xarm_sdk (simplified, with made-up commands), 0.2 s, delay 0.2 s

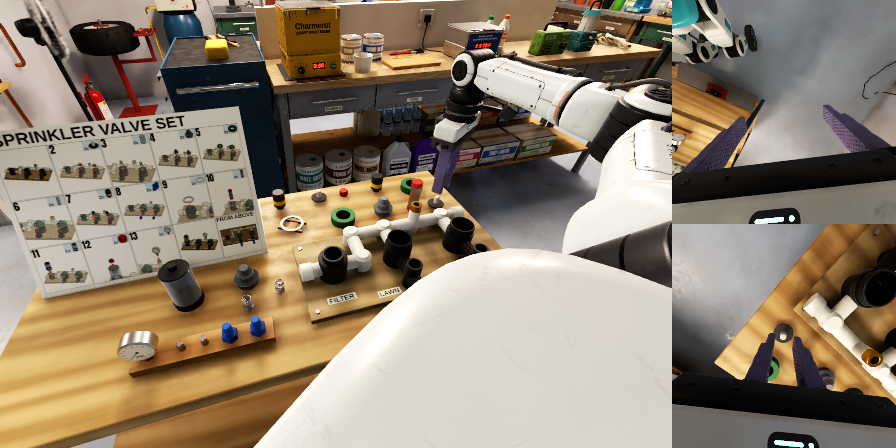R 320 -697 68, -1 1 -100, 0 100 1, 30. L 346 440 338, 0 0 -100, 0 100 0, 128. Base. Head -50 42. Camera 124 -64 488, 48 -57 -67, -77 -64 0
right.set_servo_cartesian([320.0, -697.0, 68.2, 179.5, -0.3, -179.9])
right.set_gripper_position(197)
left.set_servo_cartesian([345.7, 439.6, 338.1, -180.0, 0.0, -180.0])
left.set_gripper_position(850)
base.move(0.0, 0.0, 0.0)
head.move(-50.0, 41.9)

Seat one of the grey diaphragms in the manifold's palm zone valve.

right.set_servo_cartesian([322.0, -697.5, 67.5, 180.0, 0.0, -180.1])
left.set_servo_cartesian([345.6, 439.8, 338.2, -180.0, 0.0, -180.0])
head.move(-49.9, 41.9)
